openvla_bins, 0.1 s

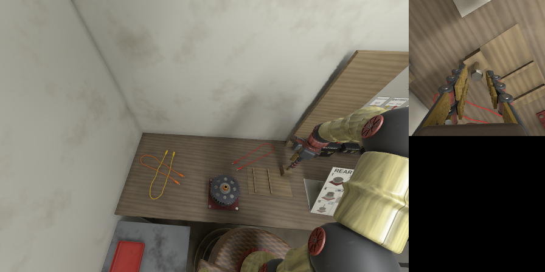R 491 145 899, 0 57 82, -56 68 -47, 32. Base. Camera 976, 0 -57 -82

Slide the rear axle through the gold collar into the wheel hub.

128 128 128 128 128 128 0 128 128 128
